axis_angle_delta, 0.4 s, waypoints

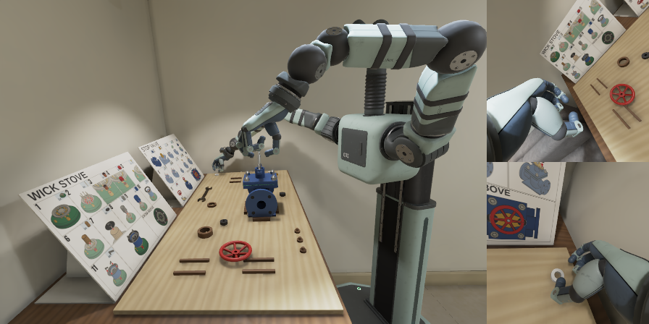R 589 -586 31, 32 20 -93, 51 -86 -1, 20, tips 13 17 90, 14 63 91, 5 36 62, -8 34 55. L 557 292 299, -1 0 -100, -98 20 1, 11, tips 14 -22 91, 14 -57 92, 5 -36 62, -8 -34 55. Base. Camera 683 775 417, -18 -95 -24, -98 20 -6

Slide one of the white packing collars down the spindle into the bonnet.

right position: 0.2 0.6 -2.1; rotation: -0.68 -0.07 -0.73 0.6; gripper: 2.0; thumb: 0.0 0.0 0.0; index: -0.1 0.0 0.0; middle: 0.0 0.0 0.0; ring: -0.1 0.0 -0.1
left position: 0.0 0.0 0.0; gripper: 1.1; thumb: 0.0 0.1 0.0; index: 0.0 0.0 0.0; middle: 0.0 0.0 0.0; ring: 0.0 0.0 0.0
base: 0.0 0.0 0.0
